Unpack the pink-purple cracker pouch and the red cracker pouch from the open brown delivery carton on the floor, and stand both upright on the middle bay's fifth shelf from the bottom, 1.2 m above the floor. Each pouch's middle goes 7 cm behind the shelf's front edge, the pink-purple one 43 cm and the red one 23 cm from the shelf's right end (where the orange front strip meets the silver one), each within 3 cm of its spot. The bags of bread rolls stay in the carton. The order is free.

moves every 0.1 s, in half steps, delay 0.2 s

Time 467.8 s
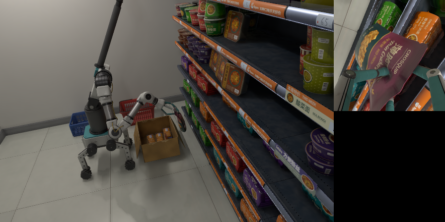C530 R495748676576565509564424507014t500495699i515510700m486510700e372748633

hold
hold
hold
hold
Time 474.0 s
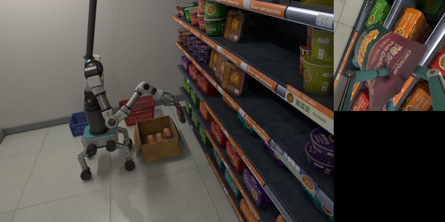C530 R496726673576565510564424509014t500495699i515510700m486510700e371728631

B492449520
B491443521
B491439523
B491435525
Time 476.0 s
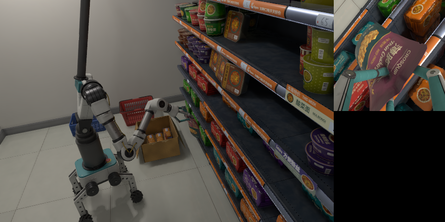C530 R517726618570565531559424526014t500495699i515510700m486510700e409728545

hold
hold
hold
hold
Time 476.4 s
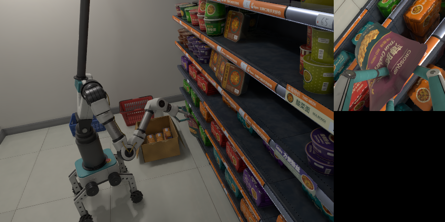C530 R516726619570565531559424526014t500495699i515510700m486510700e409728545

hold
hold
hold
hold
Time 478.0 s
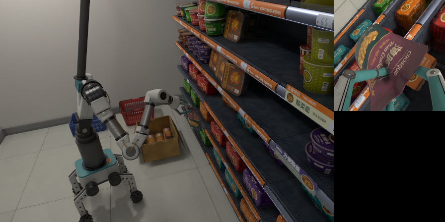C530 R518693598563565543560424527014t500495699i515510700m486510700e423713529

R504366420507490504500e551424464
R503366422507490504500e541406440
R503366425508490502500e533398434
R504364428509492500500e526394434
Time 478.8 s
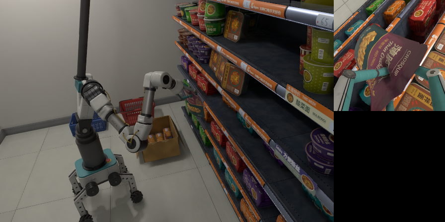C530 R521651575557562553559424526014t500495699i515510700m486510700e434682512

R509366457505506491500
R509368462504508488500
R511368467503512486500
R511370474501512485500e486400470
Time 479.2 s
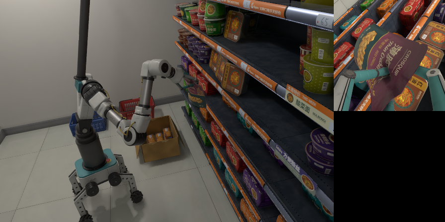C530 R522633568560559553557421523014t500495699i515510700m486510700e435665505

R510374481501514485500e477398470
R510386485501514485500e491422486
R509400487501516485500e514452507
R511408492501514485500e540480530
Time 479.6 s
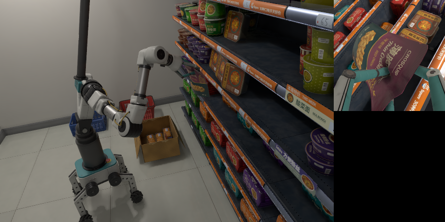C530 R525613564568555549553417519014t500495699i515509700m486510700e432647500

R514404496502516483500
R513388498501518480500
R513374498500522479500
R514368499499524477500
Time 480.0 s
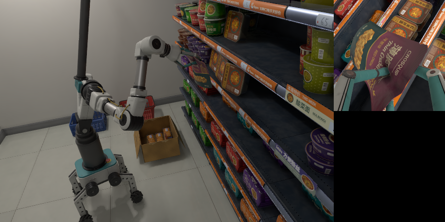C530 R528598562576548544547413515014t500495699i515509700m486510700e440644507

R516364499499524477500
R514364499499524477500
R515366497499524477500
R514370499499524477500
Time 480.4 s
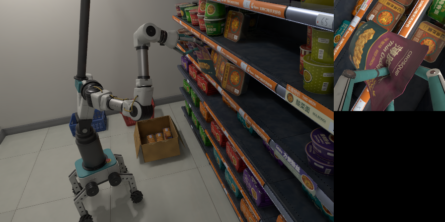C530 R532578560585539534538408510014t500495699i515509700m486510700e451635519

R513384498500522479500
R508406497499518484500
R505434498499514488500
hold
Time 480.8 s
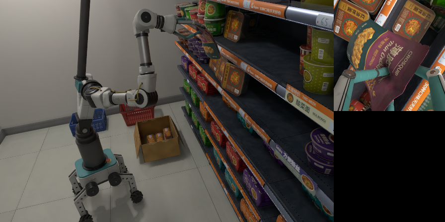C530 R535558559593530523529405506014t500495699i515509700m486510700e456624529

hold
hold
hold
hold
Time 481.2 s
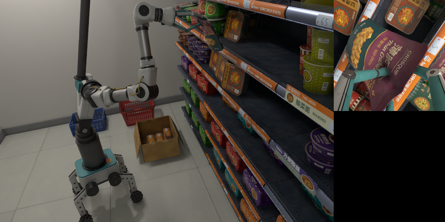C530 R536552558595526519526404505014t500495699i515509700m486510700e457622531

hold
hold
hold
hold
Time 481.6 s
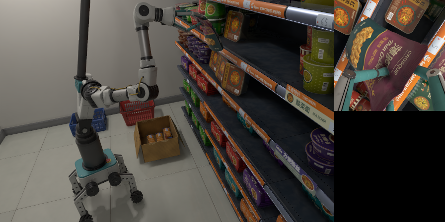C530 R536552559595526519526404505014t500495699i515509700m486510700e457622531

hold
hold
hold
hold
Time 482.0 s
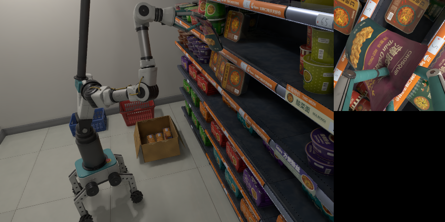C530 R536552559595526519526404505014t500495699i515509700m486510700e457622531

hold
hold
hold
hold
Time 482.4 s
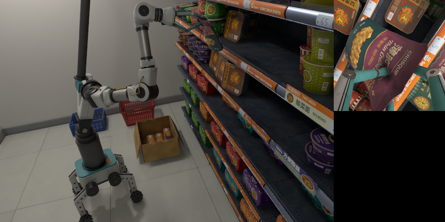C530 R536552559595526519526404505014t500495699i515509700m486510700e457622531

hold
hold
hold
hold
hold
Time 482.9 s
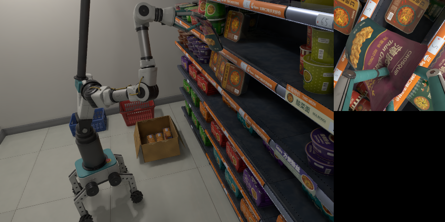C530 R536552559595526519526404505014t500495699i515509700m486510700e457622531

hold
hold
hold
hold
hold
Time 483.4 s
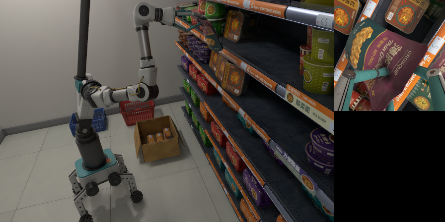C530 R536552559595526519526404505014t500495699i515509700m486510700e457622531

hold
hold
hold
hold
hold
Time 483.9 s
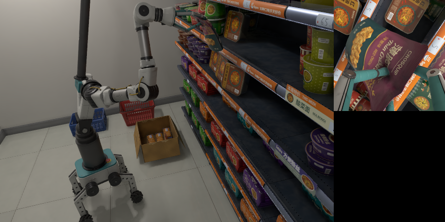C530 R536552559595526519526404505014t500495699i515509700m486510700e457622531

hold
hold
hold
hold
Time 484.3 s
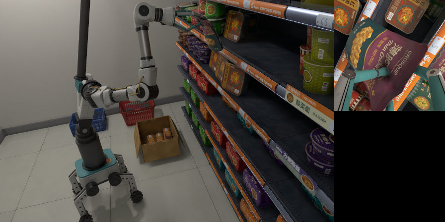C530 R536552559595526519526404505014t500495699i515509700m486510700e457622531

hold
hold
hold
hold
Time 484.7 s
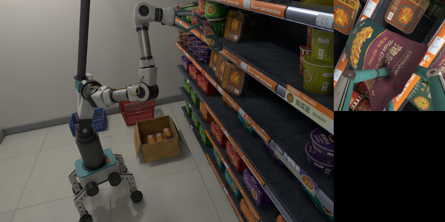C530 R536552559595526519526404505014t500495699i515509700m486510700e457622531

hold
hold
hold
hold
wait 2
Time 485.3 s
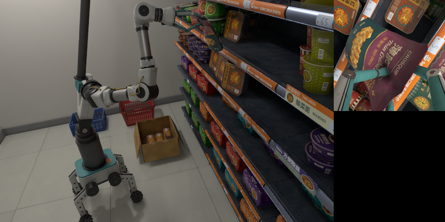C530 R536552559595526519526404505014t500495699i515509700m486510700e457622531

hold
hold
hold
hold
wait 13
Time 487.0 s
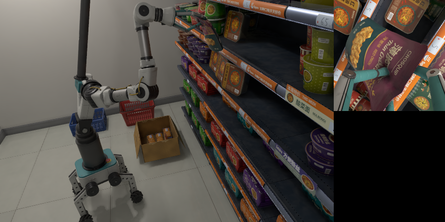C530 R536552559595526519526404505014t500495699i515509700m486510700e457622531

hold
hold
hold
hold
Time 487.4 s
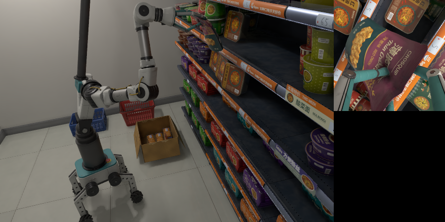C530 R536552559595526519526404505014t500495699i515509700m486510700e457622531

hold
hold
hold
hold
hold
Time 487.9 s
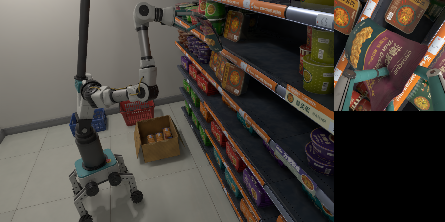C530 R536552559595526519526404505014t500495699i515509700m486510700e457622531

hold
hold
hold
hold
hold
